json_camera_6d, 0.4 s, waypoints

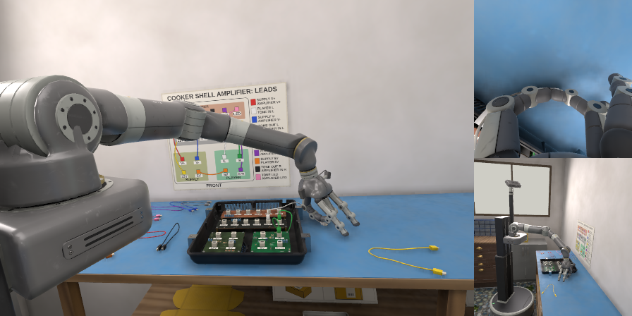R 308 224 933, 33 92 21, 53 0 -85, 0, tips 0 -14 158, 30 107 170, 0 5 159, -30 107 171. Base. Camera 437, -8 -98 -19
{"arm": {"position": [0.308, 0.224, 0.933], "rotation": [0.779, -0.391, 0.490, 0.533, 0.002, -0.846], "gripper": 0.000, "thumb": [0.000, -0.014, 0.158], "index": [0.030, 0.107, 0.170], "middle": [0.000, 0.005, 0.159], "ring": [-0.030, 0.107, 0.171]}, "base": [0.000, 0.000, 0.000]}

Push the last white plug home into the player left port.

{"arm": {"position": [0.302, 0.207, 0.931], "rotation": [0.762, -0.405, 0.505, 0.545, -0.018, -0.838], "gripper": 0.000, "thumb": [0.000, -0.011, 0.156], "index": [0.030, 0.097, 0.175], "middle": [0.000, 0.000, 0.157], "ring": [-0.030, 0.100, 0.174]}, "base": [0.000, 0.000, 0.001]}
